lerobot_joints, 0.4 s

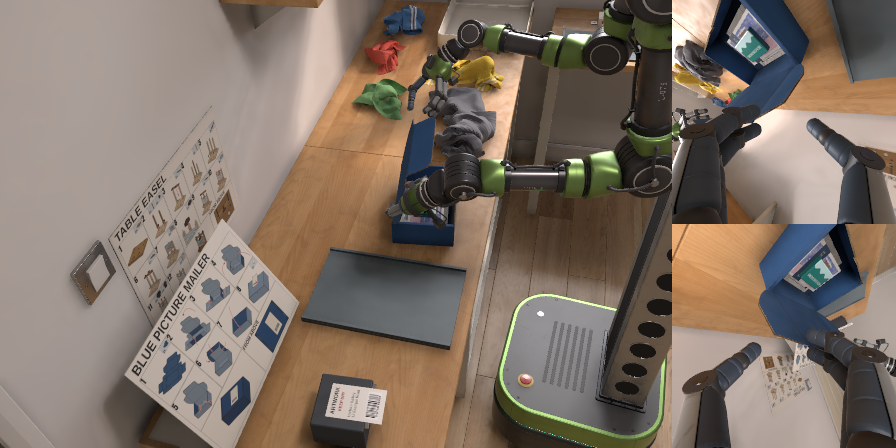R joints 9 1 91 31 -49 -150, 570 -143 225, 20 74 -64, -87 43 22, 50, tips 0 -34 146, 12 33 147, -12 33 146. L joints 17 -16 107 14 -45 -126, 496 224 225, 49 -59 -64, 58 77 -27, 50, tips 0 34 146, 12 -34 146, -12 -32 146. Torso joints 826. Base. Camera 138 1261 1221, 34 -64 -70, -92 -38 -10
{"right_j1.pos": 8.5, "right_j2.pos": 0.7, "right_j3.pos": 90.8, "right_j4.pos": 31.3, "right_j5.pos": -49.3, "right_j6.pos": -150.2, "right_grip.pos": 40, "right_thumb_x.pos": 0.0, "right_thumb_y.pos": -34.2, "right_thumb_z.pos": 145.7, "right_index_x.pos": 11.5, "right_index_y.pos": 32.8, "right_index_z.pos": 146.5, "right_middle_x.pos": -11.5, "right_middle_y.pos": 32.8, "right_middle_z.pos": 146.4, "left_j1.pos": 16.9, "left_j2.pos": -15.9, "left_j3.pos": 107.3, "left_j4.pos": 14.4, "left_j5.pos": -44.8, "left_j6.pos": -125.7, "left_grip.pos": 40, "left_thumb_x.pos": 0.0, "left_thumb_y.pos": 34.3, "left_thumb_z.pos": 145.8, "left_index_x.pos": 11.5, "left_index_y.pos": -33.7, "left_index_z.pos": 146.2, "left_middle_x.pos": -11.5, "left_middle_y.pos": -32.4, "left_middle_z.pos": 146.3, "t1.pos": 825.5, "forward.pos": 0.0, "left.pos": 0.0, "turn_left.pos": 0.0}

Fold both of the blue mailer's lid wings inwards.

{"right_j1.pos": 8.8, "right_j2.pos": 1.3, "right_j3.pos": 88.0, "right_j4.pos": 34.1, "right_j5.pos": -46.3, "right_j6.pos": -156.5, "right_grip.pos": 40, "right_thumb_x.pos": 0.0, "right_thumb_y.pos": -34.7, "right_thumb_z.pos": 145.4, "right_index_x.pos": 11.5, "right_index_y.pos": 32.4, "right_index_z.pos": 146.2, "right_middle_x.pos": -11.5, "right_middle_y.pos": 32.9, "right_middle_z.pos": 146.4, "left_j1.pos": 17.1, "left_j2.pos": -15.5, "left_j3.pos": 105.1, "left_j4.pos": 15.1, "left_j5.pos": -41.4, "left_j6.pos": -129.7, "left_grip.pos": 40, "left_thumb_x.pos": 0.0, "left_thumb_y.pos": 34.4, "left_thumb_z.pos": 145.7, "left_index_x.pos": 11.5, "left_index_y.pos": -33.5, "left_index_z.pos": 146.2, "left_middle_x.pos": -11.5, "left_middle_y.pos": -32.5, "left_middle_z.pos": 146.3, "t1.pos": 825.6, "forward.pos": 0.0, "left.pos": -0.1, "turn_left.pos": 0.0}
